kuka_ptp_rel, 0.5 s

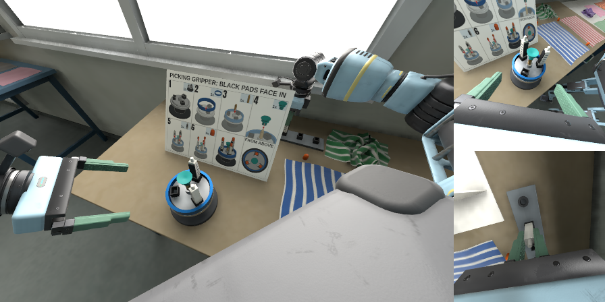R joints 116 65 -90 85 89 -88 -23, 536 -466 885, 1 0 -100, 68 -73 1, 18. L joints 119 62 -90 126 120 -46 -39, 411 107 989, -1 -78 -62, -100 2 0, 108. Torso joints 382. Base. Head -25 50. Camera 193 -32 1280, 58 -27 -77, -42 -91 0

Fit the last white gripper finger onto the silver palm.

R: PTP_REL {A1 1.56, A2 0.15, A3 0.50, A4 0.18, A5 0.53, A6 -2.11, A7 0.03}
R: GRIP(11.0)
L: PTP_REL {A1 -0.32, A2 -0.02, A3 -0.17, A4 -0.05, A5 -0.12, A6 0.17, A7 -0.19}
SET_torso({t1 1.9})
